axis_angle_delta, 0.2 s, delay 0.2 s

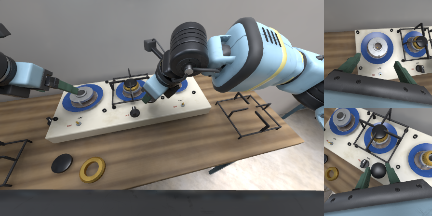R 481 39 131, 29 42 -86, 82 -58 -1, 42. L 467 318 171, 50 -4 -87, -9 -100 -1, 96. Base. Head 0 52. Camera 200 0 421, 62 0 -79, 0 -100 0

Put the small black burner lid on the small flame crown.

right position: 8.5 -5.7 0.7; rotation: -0.03 -0.01 -1.00 17.1; gripper: 3.1
left position: 0.0 0.0 0.0
head: 0.2 0.0
